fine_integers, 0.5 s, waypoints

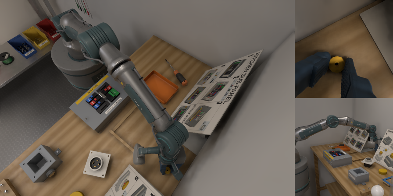R 813 -197 16, 19 -25 -95, -70 -71 5, 24. Base. Camera 781 -261 713, -30 34 -89, 76 65 -1
81259,-19704,1619,27365,-11033,4157,2392,0,0,0

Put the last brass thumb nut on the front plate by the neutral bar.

80267,-19597,2976,27394,-11063,4142,1204,12,-3,1
